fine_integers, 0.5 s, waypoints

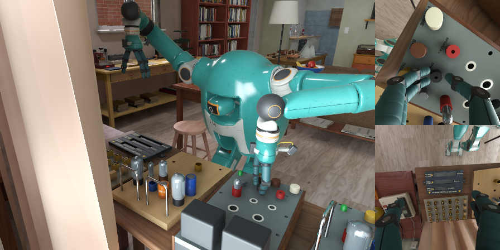R 363 -299 321, 0 0 -100, 0 100 0, 126, tips 0 -75 146, 12 74 147, -12 74 147. L 418 329 81, 0 0 -100, 81 58 0, 28, tips 0 23 145, 12 -22 147, -12 -22 146. Base. Camera 1058 604 520, -70 -61 -36, -66 75 1
36267,-29880,32125,-2,31385,9,12610,0,-7488,14559,1152,7362,14674,-1151,7362,14674,41846,32914,8054,-14360,-27896,12,2831,0,2338,14535,1151,-2219,14671,-1152,-2185,14641,0,0,0

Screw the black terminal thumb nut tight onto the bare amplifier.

36267,-29862,32196,-3,31388,4,12610,0,-7487,14559,1152,7360,14675,-1151,7360,14675,41716,32944,8005,1140,-31437,90,2857,0,2333,14541,1151,-2253,14680,-1151,-2204,14640,29,-48,-4
